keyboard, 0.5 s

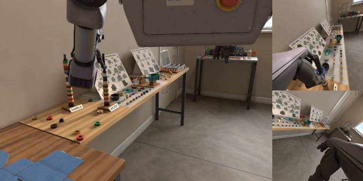R 409 140 934, 0 100 0, 0 0 100, 96, tips 15 -12 123, 26 105 124, 5 106 125, -16 106 122, -40 102 103. L -192 190 1086, 38 93 3, 18 -4 -98, 15, tips 16 -25 124, 22 -66 126, 5 -44 66, -12 -42 59, -27 -39 53. Base. Camera 445, -1 30 95, 100 2 0

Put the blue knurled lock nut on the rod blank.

L> f15 e3 x15
